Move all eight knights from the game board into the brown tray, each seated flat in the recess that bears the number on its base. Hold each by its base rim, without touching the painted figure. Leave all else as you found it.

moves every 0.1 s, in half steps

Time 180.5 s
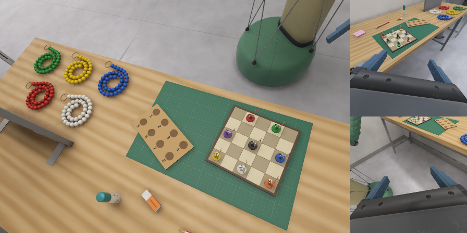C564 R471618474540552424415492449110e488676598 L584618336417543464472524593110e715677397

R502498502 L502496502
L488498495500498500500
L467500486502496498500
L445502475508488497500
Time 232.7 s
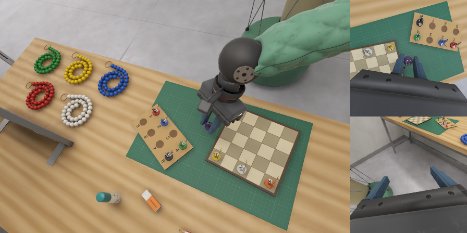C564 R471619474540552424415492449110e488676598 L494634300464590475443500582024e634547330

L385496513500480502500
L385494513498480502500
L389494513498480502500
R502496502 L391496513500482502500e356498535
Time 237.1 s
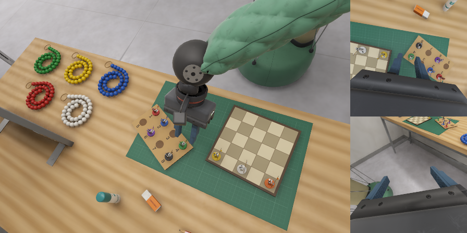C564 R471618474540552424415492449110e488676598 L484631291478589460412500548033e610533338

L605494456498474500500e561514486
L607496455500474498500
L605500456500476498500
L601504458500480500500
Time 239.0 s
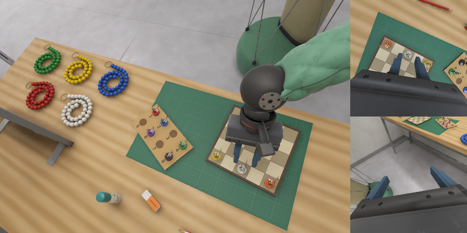C564 R471618474540552424415492449110e488676598 L518639276487589457404500528033e639542332

L495532484
L497532486
L498526492
L500520496
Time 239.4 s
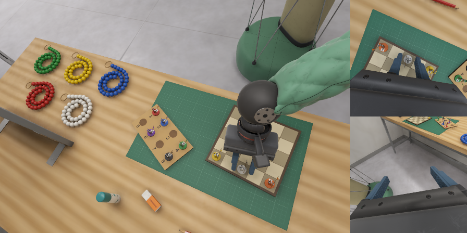C564 R470619474540552425415492449110e488676598 L517647272487589457404500528033e635544331

L502512498
L502508500
L502502502
L502500502
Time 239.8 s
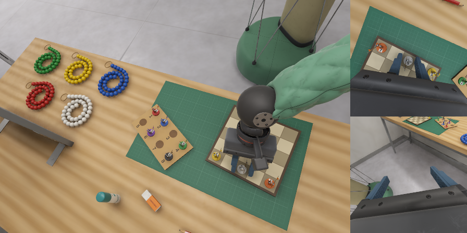C564 R471618474540552424415492449110e488676598 L517649272487589457404500528033e634545331

hold
L502496502498500500489
hold
L502494504500500500500
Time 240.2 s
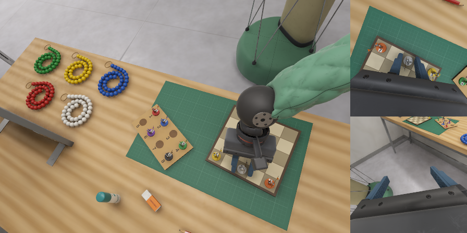C564 R471618474540552424415492449110e488676598 L517650272487589456404500528024e633545331

hold
hold
hold
L502470502
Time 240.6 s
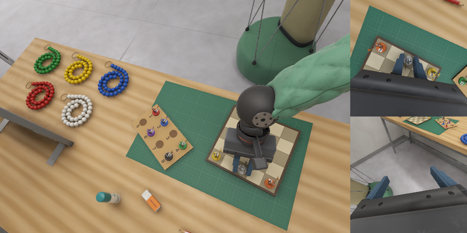C564 R471618474540552424415492449110e488676598 L517649272487589457404500528024e634545331

L500442504
L479422517
L454424531500502500500
R500498502 L425448545500510500500
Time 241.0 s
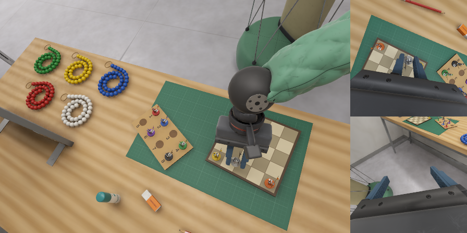C564 R471618474540552424415492449110e488676599 L510635276486589457404500529024e632539333

L406476554500516500500
L396494562500520500500e399490510
L396496564500522500500
L400496562500524500500
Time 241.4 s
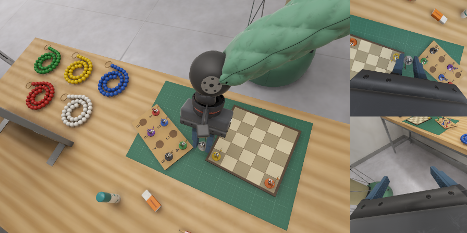C564 R470619473540552425415492449110e488675598 L489635288481589459410501543024e616535336

L398494562500526502500
L398494564500526502500
L398494562500526502500
L398496562500524502500
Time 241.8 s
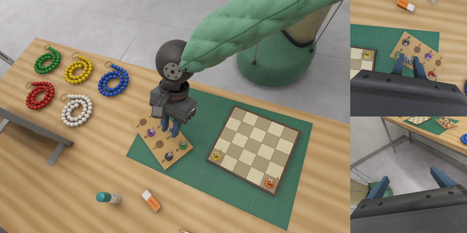C564 R470618474540552424415492449110e488675598 L468634300474589463419500558024e600533340

L398496562500524502500e402520522
L402498560500520500500e402522524
L410500557500514500500e402522528
L427504548e414522527
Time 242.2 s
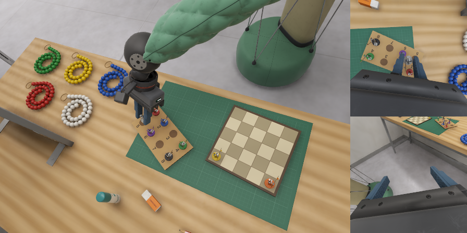C564 R470618474540552425415492449110e488675598 L447635312470589467427500568024e583535345

L450510533
L475510516
L492508507
L502504502
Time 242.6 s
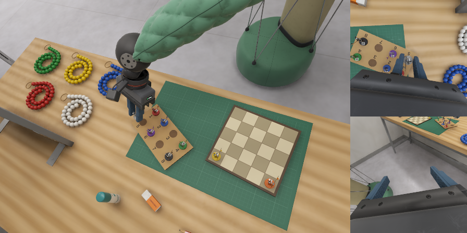C564 R471618474540552424415492449110e487676598 L443638314469589467427500568024e576536347

L504502502
R502498502 L502498502
hold
hold
hold
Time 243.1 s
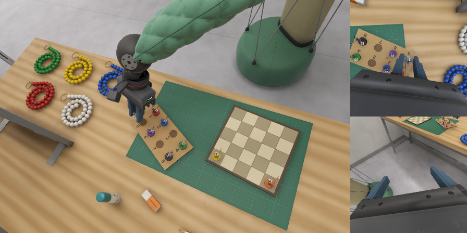C564 R471618474540552424415492449110e488676598 L442639314469589467427500568024e575537347

L504510504504500496500
L506526506511500491500
L506536506515500485500
L504536504517500485500
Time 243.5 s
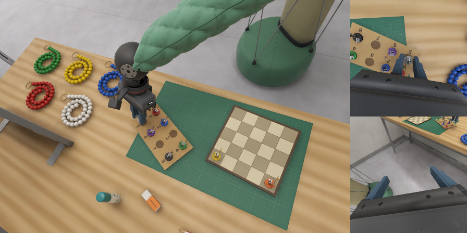C564 R471619474540552425415492449110e487676598 L443645315476594474427500568024e573541346

L502528504515500489500
L502520502508500493500
L502512502504500496500
L500504502500500500500
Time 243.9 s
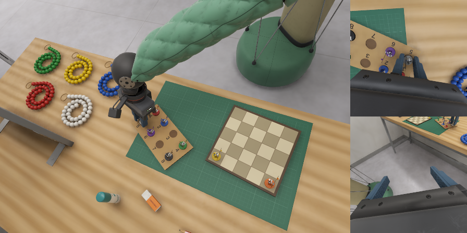C564 R471618474540552424415492449110e487676598 L443650315481596480427500568024e570546346

L502500500494500506500
L500498500487500511500
L500496500481500517500e494492506
L500494502479500519509
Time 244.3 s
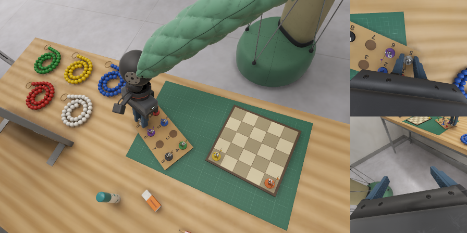C564 R471618474540552424415492449110e488676598 L443650315472592471427500568024e571543346

L502494502485500513500
hold
hold
hold
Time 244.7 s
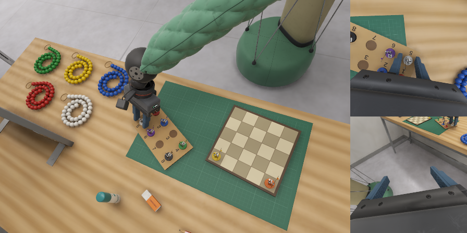C564 R471619474540552424415492449110e488675598 L443650314469589467427500568033e572540347

hold
hold
L504470506
L508442506
L516412505
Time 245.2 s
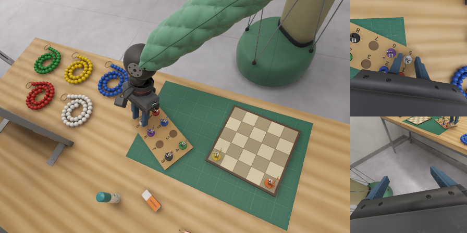C564 R471619474540552425415492449110e488675598 L443645315469589467427500568033e574538347

L530404498e534478494
L559424478500498500500
L589460457500496500500
L604488444500494500500
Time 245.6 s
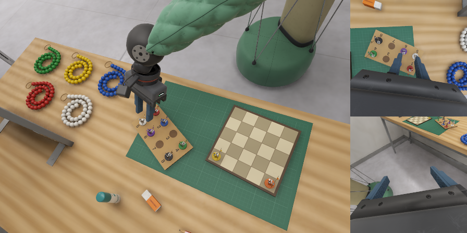C564 R471618474540552424415492449110e488676598 L454631311469589466426500567033e588532344

L608494443500492500500
L608496445500492500500e580518469
L606496446500492498500e578524471
L608496445500490498500
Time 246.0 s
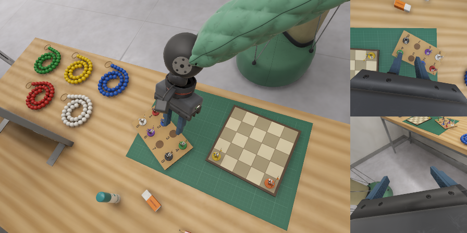C564 R471618474540552424415492449110e488676598 L476631299471589465422500563033e609534337

L606494446500490500500
L606494444500492500500
L608496443498492498500
L604496446498492498500
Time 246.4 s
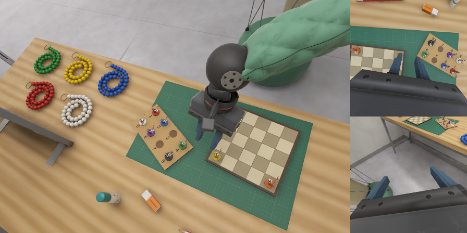C564 R471618474540552424415492449110e488676598 L498631287473589463419500558033e630539333

L606496446500492500500
L606494444500492500500e585558485
L606496444500492500500e583562489
L597500450500494498500e571560492
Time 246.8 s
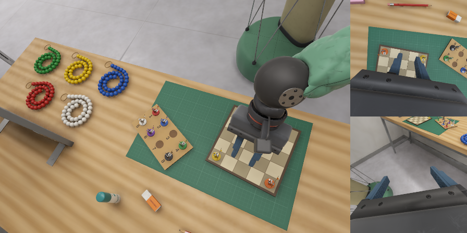C564 R471618474540552424415492449110e488676598 L519631275475589462416499554033e652551331

L585506457500496498500e556546497
L570514466e538522502
L556524475498498500500e522514501
L537524486
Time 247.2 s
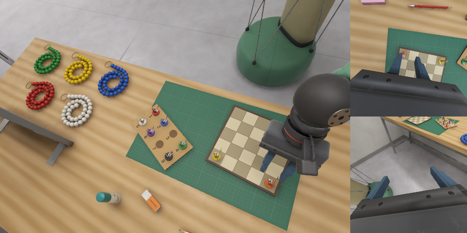C564 R471618474540552424415492449110e488676598 L533635267476589462415499553033e664558331

L516518495
L506510500
L504504502
L504498504
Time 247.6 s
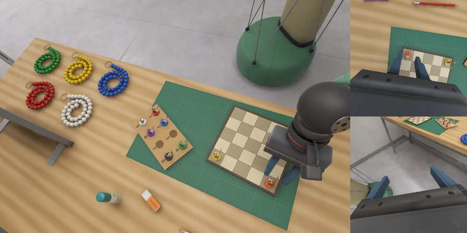C564 R471619474540552425415492449110e488676598 L535638266476589461415500552033e664560331

R502496504
hold
L504496502
L504496502
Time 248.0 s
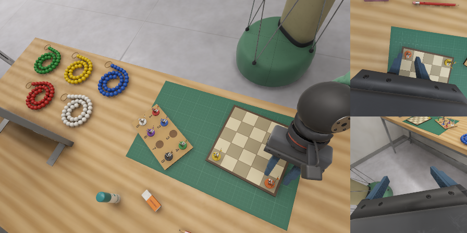C564 R471618474540552424415492449110e488676598 L535639266476589461415500552033e664560331

L502502500
L496514494
L495526488
L493532486
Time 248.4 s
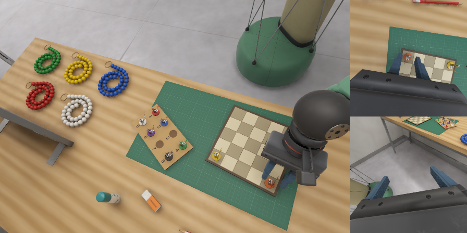C564 R471618474540552424415492449110e488676599 L534643264476589461415500552033e663562330

L495528490
L498524496
L502516500
L504510502
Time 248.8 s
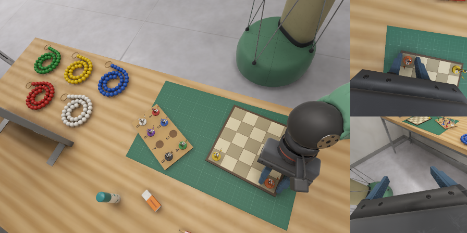C564 R471618474540552424415492449110e488676598 L533649262476589461415500552033e660564329

L504504502
hold
L504496502
hold
L504494502500500500489
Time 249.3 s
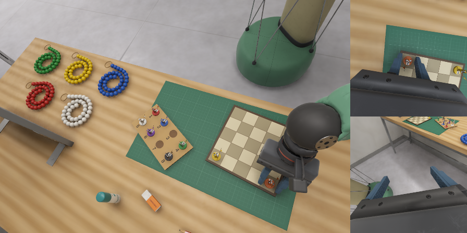C564 R471618474540552424415492449110e488676599 L533650262476589461415500552033e660565329

hold
hold
hold
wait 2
L504470504
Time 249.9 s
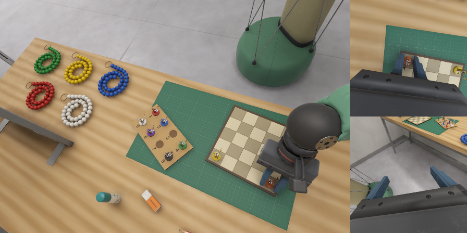C564 R471618474540552424415492449110e488676599 L533649262476589461415500552024e660565329

L500444506
L481422513
L459424521
L432446532500502500500
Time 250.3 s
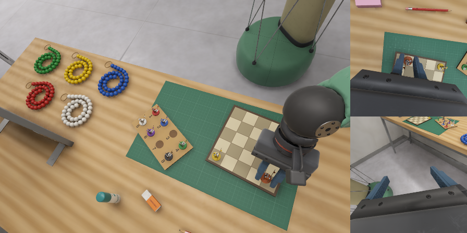C564 R471618474540552424415492449110e488676599 L526636265476589461415500552024e657558330

L417476539500506500500
L407492544500508500500
L399494546500510500500
L395494548500512500500
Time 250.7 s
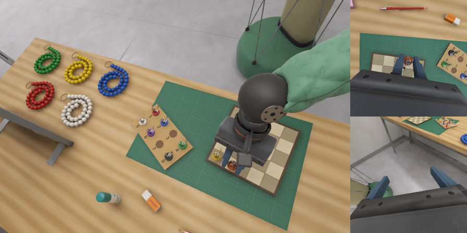C564 R471619474540552425415492449110e488676598 L506635273474589463418500557024e638546331

L397494548500512500500
L397494550500512502500
L397494548500510502500
L397496548500510502500
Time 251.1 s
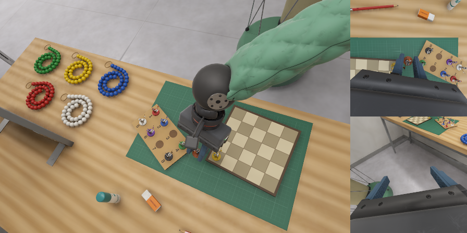C564 R471618474540552424415492449110e488676599 L484635283472589465423500563024e618539334

L395494548500510500500e387500519
L399496546500510500500
L403498544498508502500
L422504535
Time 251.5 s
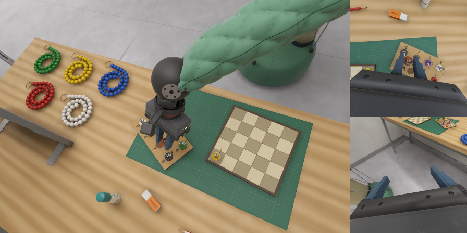C564 R471619474540552425415492449110e488675598 L463635291469589466427500568024e598538338

L442506528
L469510518
L490508507
L500504502
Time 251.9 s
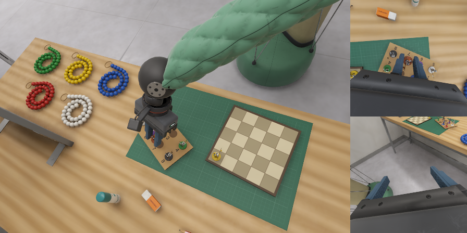C564 R471618474540552424415492449110e488675598 L457638294469589466427500568024e589538340

L502502502
L502500502500500500500
hold
L502496502
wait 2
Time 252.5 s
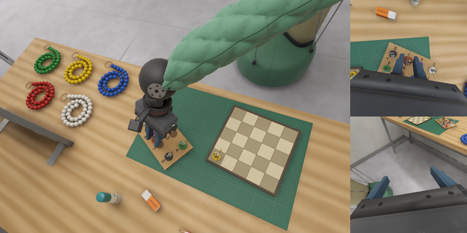C564 R471618474540552424415492449110e488675598 L457639294469589467427500568024e589539340

L502506504504500496500
L504522506511500491500
L504534504515500487500
R500498502 L504534502515500485500
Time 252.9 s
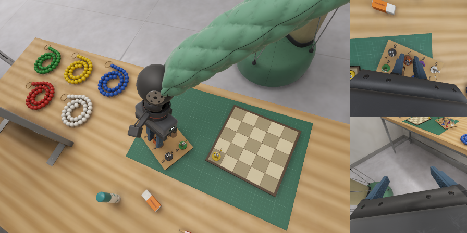C564 R471618474540552424415492449110e488675598 L458643294474593472427500568024e586542340

L502528504513500487500
L502522504511500491500
L502514502506500494500
L502506500
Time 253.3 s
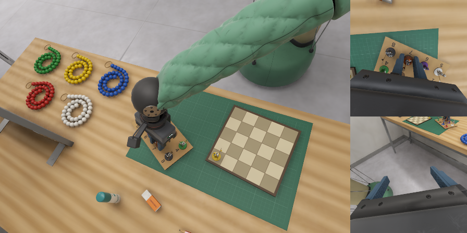C564 R470618474540552424415492449110e488675598 L458649294481596480427500568024e582547340

L500500500496500504500e488520499
L500498500489500511500e496510498
L502498500483500517500
L502494502479500519508
